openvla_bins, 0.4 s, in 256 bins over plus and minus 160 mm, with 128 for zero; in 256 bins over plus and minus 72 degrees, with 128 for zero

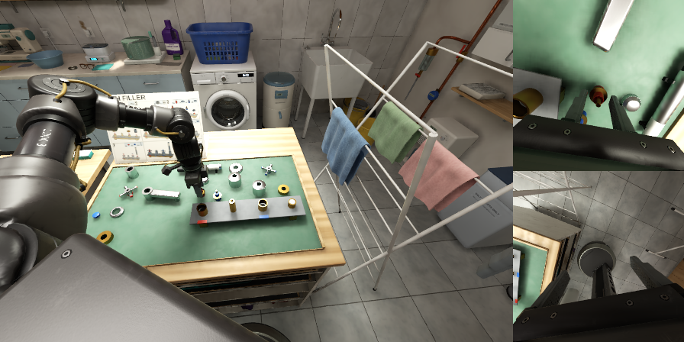R 394 185 275, 0 70 72, 64 55 -53, 110. L -218 70 770, 0 69 72, -12 -71 69, 40. Base. Camera 652, 0 -69 -72

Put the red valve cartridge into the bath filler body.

128 128 128 128 128 128 255 128 129 128 128 128 128 1 128 128 128
